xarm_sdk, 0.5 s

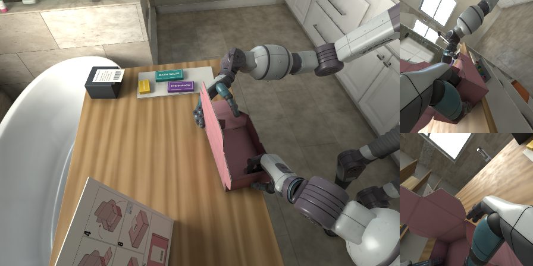R 767 -132 75, -10 98 -16, 97 7 -22, 104, tips 1 0 151, 30 123 155, 6 125 155. L 701 107 33, 38 -15 -91, -4 98 -17, 3, tips 22 -49 151, 30 -72 153, 6 -73 154. Base. Camera 897 405 723, -7 -59 -81, -99 14 -2
right.set_servo_cartesian([766.5, -132.4, 74.8, -126.8, -74.4, 41.8])
right.set_gripper_position(743)
right.move_thumb(0.7, -0.5, 150.8)
right.move_index(29.5, 122.6, 154.9)
right.move_middle(5.7, 125.1, 154.5)
left.set_servo_cartesian([700.9, 107.2, 33.3, -169.2, 21.7, -173.6])
left.set_gripper_position(24)
left.move_thumb(22.2, -48.9, 150.7)
left.move_index(30.4, -72.4, 153.1)
left.move_middle(6.4, -72.9, 154.1)
base.move(0.0, 0.0, 0.0)

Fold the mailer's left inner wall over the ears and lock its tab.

right.set_servo_cartesian([764.8, -214.8, 78.1, -140.8, -75.1, 58.1])
right.set_gripper_position(739)
right.move_thumb(19.8, -1.8, 153.9)
right.move_index(29.6, 121.4, 154.9)
right.move_middle(5.7, 121.2, 154.5)
left.set_servo_cartesian([700.7, 106.0, 26.3, -176.6, 21.9, -176.4])
left.set_gripper_position(0)
left.move_thumb(25.3, -69.8, 141.8)
left.move_index(29.3, -59.8, 148.2)
left.move_middle(6.4, -61.6, 148.9)
base.move(-0.1, 0.1, 0.0)
